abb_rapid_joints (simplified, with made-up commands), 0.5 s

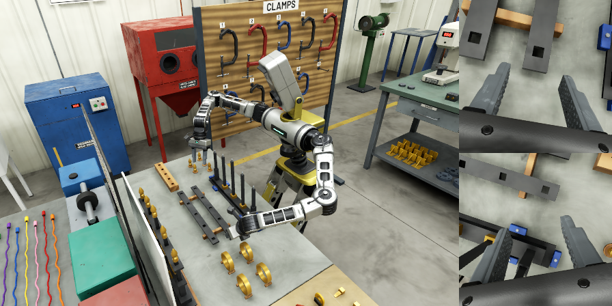R joints 107 61 -104 112 -85 70 23, 454 -220 178, 23 21 -95, 48 -87 -8, 55. L joints 72 49 -84 75 -62 67 -76, 511 200 60, -1 -62 -79, -100 2 0, 55. Torso joints 389. Base. Camera 955 956 1019, -43 -73 -53, -85 53 -4
T_ROB_R: MoveAbsJ [106.6,61.0,-103.7,112.3,-84.9,69.7,22.8], v10, fine, tool0;
T_ROB_R: g_MoveTo 54.8;
T_ROB_L: MoveAbsJ [71.7,49.1,-83.5,74.8,-62.2,66.6,-76.5], v10, fine, tool0;
T_ROB_L: g_MoveTo 55.1;
Set_torso [389.4];
Set_base [0.0,0.0,0.0];

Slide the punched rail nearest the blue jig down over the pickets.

T_ROB_R: MoveAbsJ [98.6,59.9,-102.2,99.9,-75.8,64.6,-12.1], v100, fine, tool0;
T_ROB_L: MoveAbsJ [71.6,49.1,-83.5,74.6,-62.1,66.6,-76.6], v10, fine, tool0;
Set_base [-0.2,0.0,0.0];
